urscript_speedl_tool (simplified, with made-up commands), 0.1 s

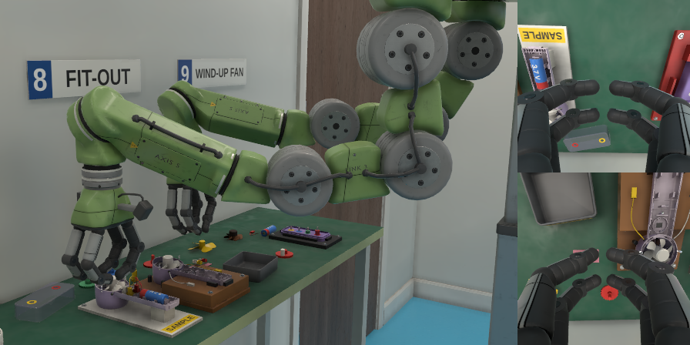R -127 359 1267, 11 99 -7, -52 -1 -85, 8, tips 18 -13 145, 18 11 145, -18 11 145, -18 -11 145. L -231 354 944, 0 100 0, -52 0 -85, 9, tips 18 13 131, 18 -13 131, -18 -12 131, -18 12 131. Base. Camera 1255, 0 19 98, 100 -2 0

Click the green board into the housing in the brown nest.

right: speedl(in_tool([-0.008, -0.063, 0.096, 0.03, 0.18, 0.01]), a=5)
right: rq_move(216)
right: set_thumb([0.000, 0.000, 0.000])
right: set_index([0.000, 0.000, 0.000])
right: set_middle([0.000, 0.000, 0.000])
right: set_ring([0.000, 0.000, 0.000])
left: speedl(in_tool([0.000, 0.000, 0.000, 0.00, 0.00, 0.00]), a=5)
left: rq_move(237)
left: set_thumb([0.000, 0.000, 0.000])
left: set_index([0.000, 0.000, 0.000])
left: set_middle([0.000, 0.000, 0.000])
left: set_ring([0.000, 0.000, 0.000])
set_base([0.000, 0.000, 0.00])
